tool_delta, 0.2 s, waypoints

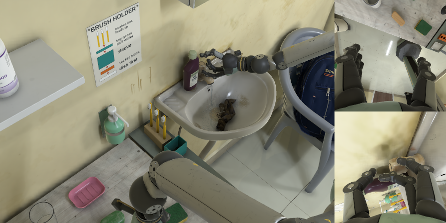R 177 1070 1213, -88 32 36, 29 95 -13, 8, tips 0 -42 145, 23 23 145, 0 -16 121, -23 25 147. L -28 920 382, 0 100 0, 53 0 85, 126, tips 0 76 145, 23 -74 147, 0 -74 147, -23 -74 147. Base. Camera 1259, 1 75 66, 100 -1 0

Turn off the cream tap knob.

R500498508502501500501t500500500i500509503m500500501r500494501 L502500501500500500500
